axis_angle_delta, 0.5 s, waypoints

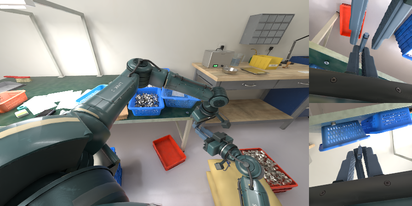R 512 115 97, 45 87 -20, -89 45 -1, 24. L 528 145 100, 14 23 -96, -89 45 -2, 7. Camera 97 58 493, 63 55 -55, 65 -76 0

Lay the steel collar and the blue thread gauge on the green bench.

right position: -0.6 -1.3 0.3; rotation: -0.03 0.23 0.97 0.2
left position: 1.4 2.2 -0.2; rotation: 0.27 -0.18 -0.95 6.1; gripper: 0.0
